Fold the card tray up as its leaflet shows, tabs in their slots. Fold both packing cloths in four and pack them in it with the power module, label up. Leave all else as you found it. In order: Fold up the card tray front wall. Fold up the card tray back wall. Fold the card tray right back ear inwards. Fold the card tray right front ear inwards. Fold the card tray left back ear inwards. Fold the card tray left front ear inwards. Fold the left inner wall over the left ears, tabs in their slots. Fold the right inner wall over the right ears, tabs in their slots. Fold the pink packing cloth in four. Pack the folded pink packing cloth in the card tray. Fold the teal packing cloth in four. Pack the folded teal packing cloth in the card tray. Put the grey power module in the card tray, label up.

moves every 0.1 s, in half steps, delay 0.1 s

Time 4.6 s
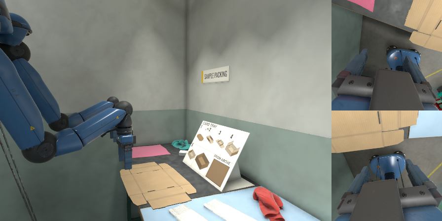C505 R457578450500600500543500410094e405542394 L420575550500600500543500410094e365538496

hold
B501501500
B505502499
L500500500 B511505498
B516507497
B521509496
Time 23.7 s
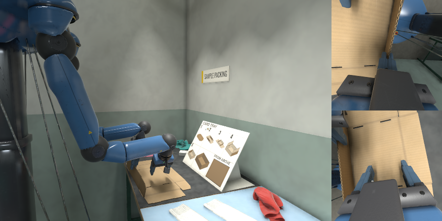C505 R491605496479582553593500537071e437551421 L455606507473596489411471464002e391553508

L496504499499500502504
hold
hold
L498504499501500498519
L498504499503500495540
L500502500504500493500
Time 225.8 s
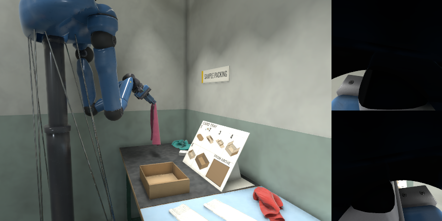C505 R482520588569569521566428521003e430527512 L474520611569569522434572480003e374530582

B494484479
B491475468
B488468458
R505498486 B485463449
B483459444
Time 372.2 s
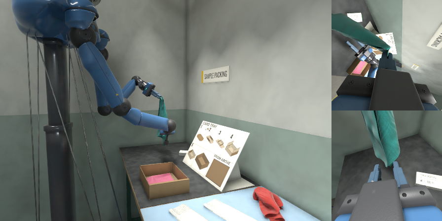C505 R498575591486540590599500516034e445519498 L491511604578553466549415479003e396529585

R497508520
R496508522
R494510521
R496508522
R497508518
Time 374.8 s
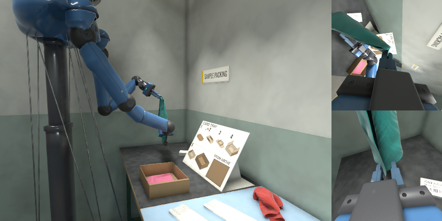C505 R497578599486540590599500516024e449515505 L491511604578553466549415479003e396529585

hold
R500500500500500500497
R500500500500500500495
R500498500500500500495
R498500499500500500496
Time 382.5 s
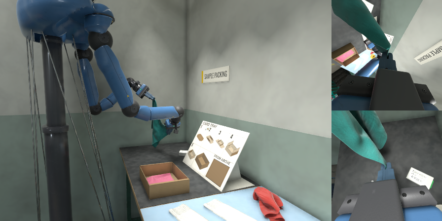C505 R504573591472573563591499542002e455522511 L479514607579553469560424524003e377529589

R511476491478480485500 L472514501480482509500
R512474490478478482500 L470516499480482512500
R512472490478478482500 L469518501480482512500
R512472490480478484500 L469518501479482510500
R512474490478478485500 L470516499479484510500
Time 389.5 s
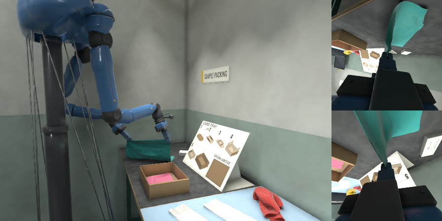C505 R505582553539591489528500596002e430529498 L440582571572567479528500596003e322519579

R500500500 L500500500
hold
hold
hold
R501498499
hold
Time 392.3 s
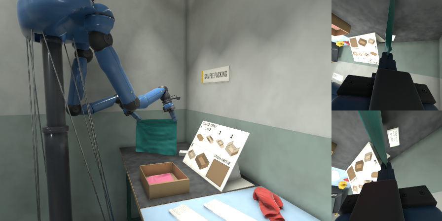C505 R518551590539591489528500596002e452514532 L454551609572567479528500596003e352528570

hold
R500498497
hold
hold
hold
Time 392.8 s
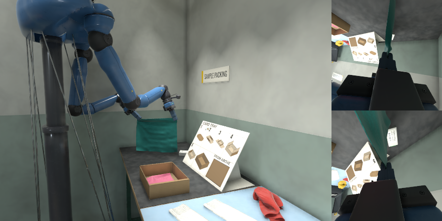C505 R518551590539591489528500596002e452514532 L453551609572567479528500596003e352528570

L500500500
hold
hold
hold
L500500500
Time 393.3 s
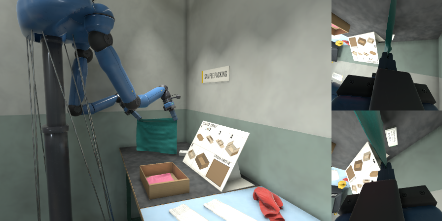C505 R518551590539591489528500596002e452514532 L454551609572567479528500596003e352528570

L500500500
hold
hold
hold
hold
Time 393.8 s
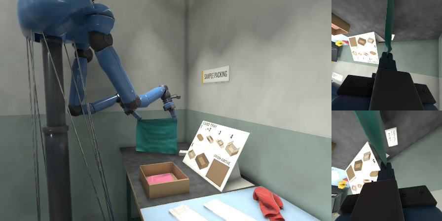C505 R518551590539591489528500596002e452514532 L454551609572567479528500596003e352528570

hold
hold
hold
hold
hold
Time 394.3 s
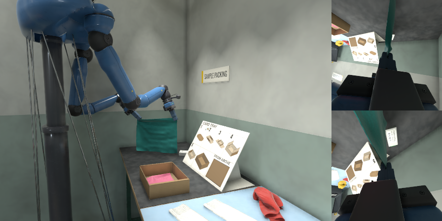C505 R518551590539591489528500596002e452514532 L454551609572567479528500596003e352528570

hold
hold
hold
hold
hold
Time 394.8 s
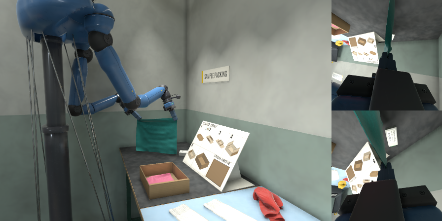C505 R518551590539591489528500596002e452514532 L454551609572567479528500596003e352528570

hold
hold
hold
hold
hold
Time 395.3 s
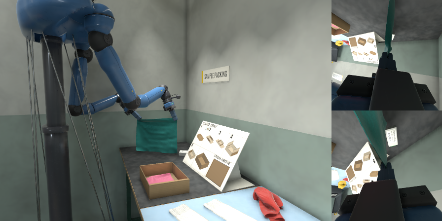C505 R518551590539591489528500596002e452514532 L454551609572567479528500596003e352528570

hold
hold
hold
hold
hold
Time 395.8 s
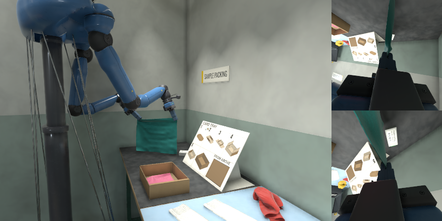C505 R518551590539591489528500596002e452514532 L454551609572567479528500596003e352528570

hold
hold
hold
hold
hold
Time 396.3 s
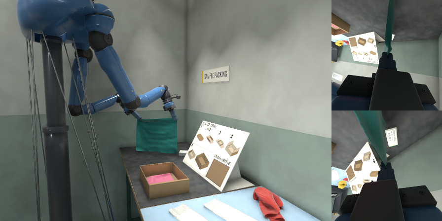C505 R518551590539591489528500596002e452514532 L454551609572567479528500596003e352528570

hold
hold
hold
hold
hold
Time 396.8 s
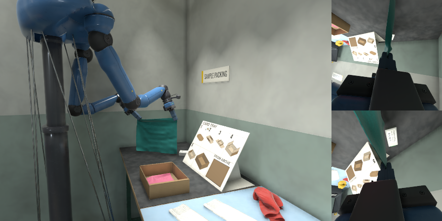C505 R518551590539591489528500596002e452514532 L454551609572567479528500596003e352528570

hold
hold
R498502493 L498502493
R497506486 L494506486
R495506482 L494506483
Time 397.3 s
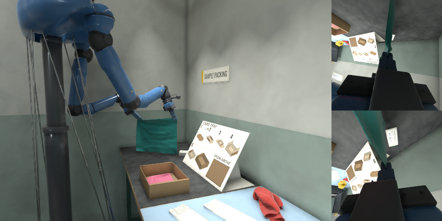C505 R518552589539591489528500596002e451515531 L453552608572567479528500596003e351528569

R494506480 L494506480
R494506480 L492506479
R494506478 L492504479
R494506475 L492504476
R494504475 L492504476
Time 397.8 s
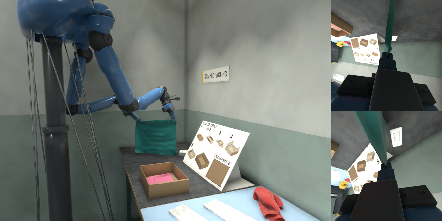C505 R516553584539591489528500596002e449518527 L452553602572567479528500596003e347527567

R492504476 L492506476
R492504476 L492506476
R494506475 L491504475
R494506478 L492504476
R497504486 L497502486
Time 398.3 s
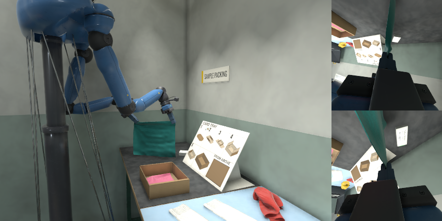C505 R514555576539591489528500596002e446521521 L450555595572567479528500596003e340524566

L498500496
hold
hold
hold
hold
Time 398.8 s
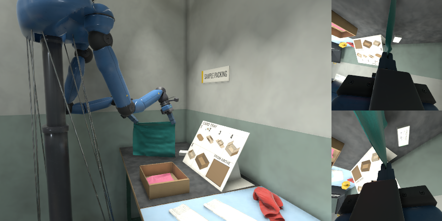C505 R514555576539591489528500596002e446522520 L450555595572567479528500596003e339524566

hold
hold
hold
hold
hold
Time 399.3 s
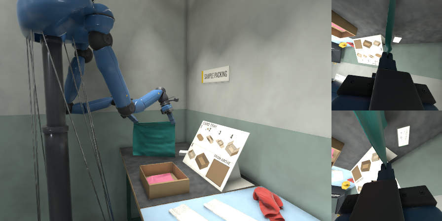C505 R514555576539591489528500596002e446522520 L450555594572567479528500596003e339524566

hold
hold
hold
hold
hold
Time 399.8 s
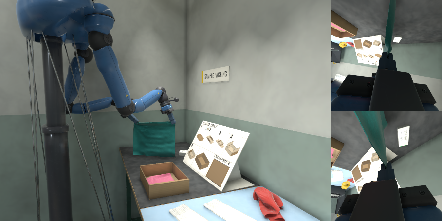C505 R514555576539591489528500596002e446522520 L450555594572567479528500596003e339524566

hold
hold
hold
hold
R501508490 L500498492500500503500
R501516482500500503500 L502498483502500504500
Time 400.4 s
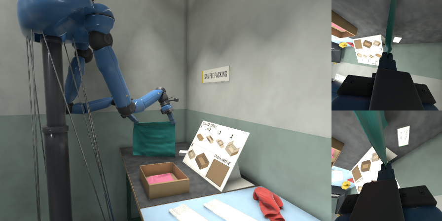C505 R514556575539591489528500596002e445522520 L450555594571567479528500596003e339524566

R501518479502500504500 L504498479503500506500
R504518479502500504500 L502498477
R504518479502500504500 L504496479502500504500
R502518480502500504500 L502496480500500506500
R502518477502500504500 L502498477500500506500
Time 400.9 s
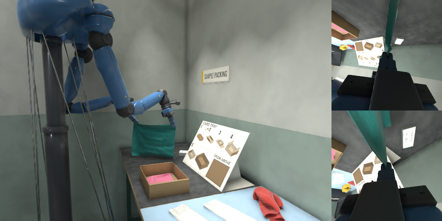C505 R515561569535593490528500596002e444523516 L451554588568571480528500596003e337524570

R499518475502498504500 L501502473
R498518473502498504500 L499502472502500504500
R499518472502500504500 L499502472502500504500
R499518472500500503500 L502500472502500504500
R499516475500500503500 L502502474502500504500
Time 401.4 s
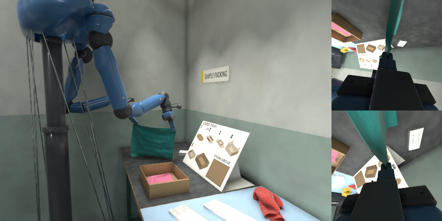C505 R515566562531595491528500596002e442525510 L451555580565574482528499596003e335524575

R500510486500500503500 L500500486500500503500
L498500496
hold
hold
hold
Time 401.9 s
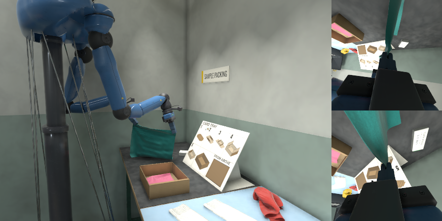C505 R515567560530595491528500596002e442526509 L451555578564574482528500596003e335524576

hold
hold
hold
hold
hold
hold
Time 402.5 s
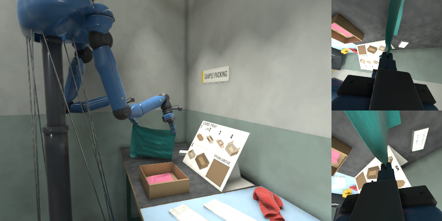C505 R515567560530595491528500596002e442526509 L451555578564574482528500596003e335524576

hold
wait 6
R489494503500500497500 L489496503499500499500
R478490506498500496500 L476494508498500496500
R473488508498500496500 L472494509498500496500
R473488508498500496500 L472494509498500496500
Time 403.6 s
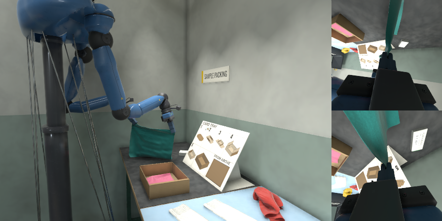C505 R512566561531595491528500596002e441526509 L449554579565573481528500596003e333523575

R475488509498500496500 L472492509498500496500
R475490509498500496500 L475494509498500496500
R476492508498500496500 L475498509
R478492506498500496500 L475498506500500497500
R476492508498500496500 L475500506498500496500
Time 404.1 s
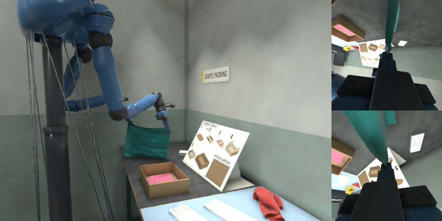C505 R505563564535593490528500596002e436527508 L441553582568570480528500596003e325519566

R475492506498500496500 L473500508498498496500
R475492506498500496500 L473500508498498496500
R479492505498500496500 L476500505498500496500
R489496503 L486500503
hold
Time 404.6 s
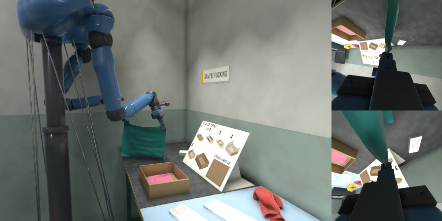C505 R499561565539591488528500596002e434527507 L434553584571567479528500596003e322515558

hold
R500500500 L501500501500500500500
hold
hold
L499498499
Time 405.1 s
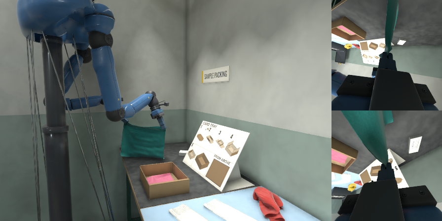C505 R498561565539591488528500596002e434527507 L434553584571567479528500596003e322515557

hold
hold
hold
hold
R504480504 L502490504
R509460508 L506478508
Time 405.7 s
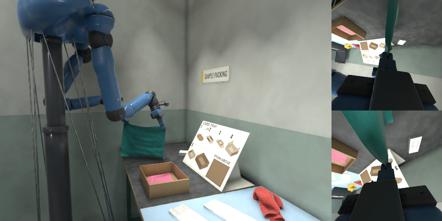C505 R498561565539591488528500596002e434527508 L434553584571567479528500596003e323515557

R512454508 L507474510
R513456510 L510476512
R519462521 L519486521
R528468532 L528494532
R531470537 L529498536
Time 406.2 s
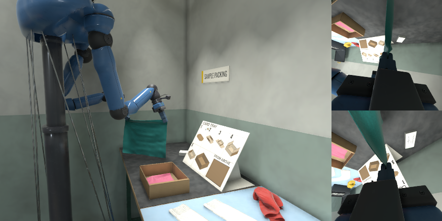C505 R502549570539591488528500596002e440524516 L438547588571567479528500596003e330519559

R531470537 L529498539
R531470537 L529498539
R529472536 L528498535
R523480533 L523500533
R519488532 L521502533
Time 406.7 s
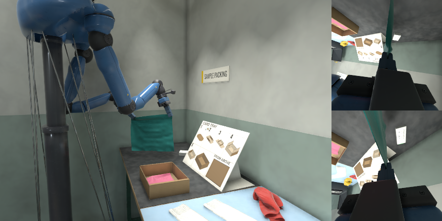C505 R511541580539591488528501596002e447518527 L446547598571567479528500596003e343525564

R519492532 L519502532
R519492532 L518502531
R519492532 L518504531
R519494532 L519504532
R519494532 L518502533
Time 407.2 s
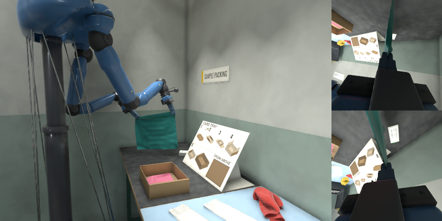C505 R516539589539591488528501596002e452513534 L452548607571567479528500596003e352528569

R516492529 L516502529
R510494518 L510502518
hold
hold
hold
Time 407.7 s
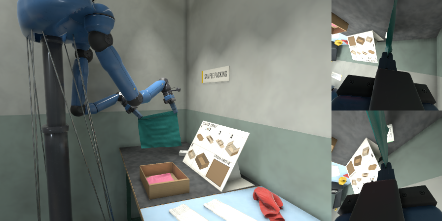C505 R519538594539591488528500596002e454510538 L455549613571567479528500596003e356529572

hold
hold
hold
hold
hold
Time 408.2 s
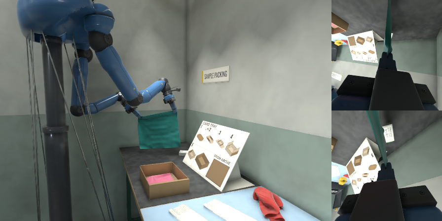C505 R519538594539591488528500596002e454510538 L455549613571567479528500596003e356529572

hold
hold
hold
R500500500
hold
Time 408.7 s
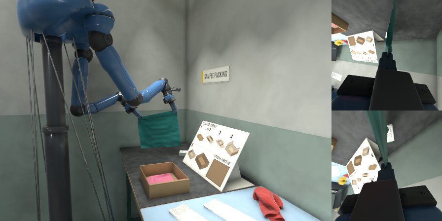C505 R519538594539591488528500596002e454510538 L455549612571567479528500596003e356529572

hold
hold
hold
hold
hold
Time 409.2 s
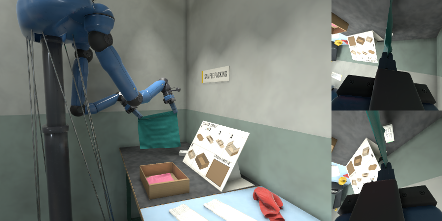C505 R519538594539591488528500596002e454510538 L455549613571567479528500596003e356529572

hold
R500506494 L498506496
R498514490 L496514490
R497518489 L495518487
R495516487 L495516487
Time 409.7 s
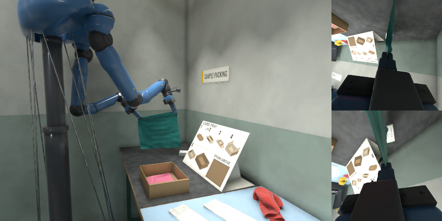C505 R518541593539591488528500596002e453511536 L454551611571567479528500596003e354528571

R495512482 L492512482
R494510475 L492510476
R494508472 L492508473
R492510470 L491508472
R492508473 L489506473
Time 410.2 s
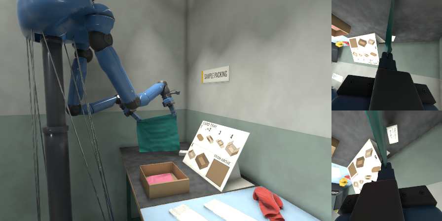C505 R517544587539591489528500596002e451516530 L453554605571567479528500596003e348527568

R492508473 L489506473
R492508473 L492508473
R494508475 L494508475
R495504485 L494504486
L497500494
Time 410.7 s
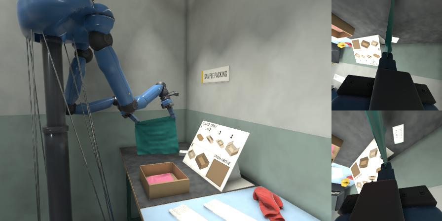C505 R515546580539591488528500596002e448519525 L451556598571567479528500596003e343525566

hold
R501500501
hold
hold
hold
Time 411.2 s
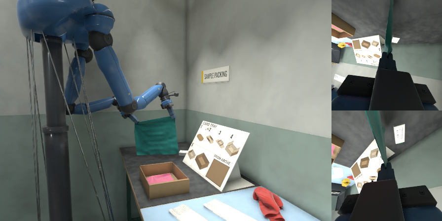C505 R514546580539591488528500596002e448519525 L451556598571567479528500596003e343525566

hold
hold
L499500501
hold
hold
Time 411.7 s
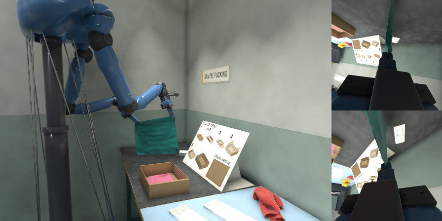C505 R514546580539591488528500596002e448519525 L451556598571567479528500596003e343525566

hold
hold
hold
hold
hold
